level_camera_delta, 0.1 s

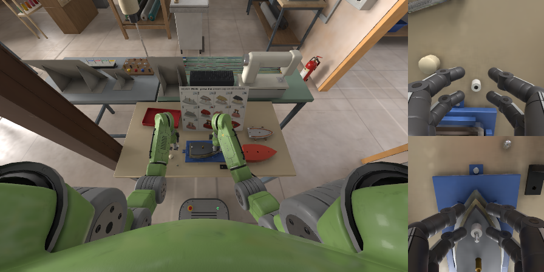R 79 754 357, 0 100 0, 1 0 -100, 25, tips 19 -21 147, 18 21 147, -18 21 147, -18 -21 147. L -189 783 386, 0 100 0, -1 0 100, 29, tips 18 23 147, 18 -22 147, -18 -23 146, -18 23 147. Base. Head 0 60. Camera 823, 0 87 50, 100 0 0

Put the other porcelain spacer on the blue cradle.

R500501500500500500499i500500500m500500500r500500500 L500500500500500500501t500499500i500500500m500500500r500500500 B500500500 E500499
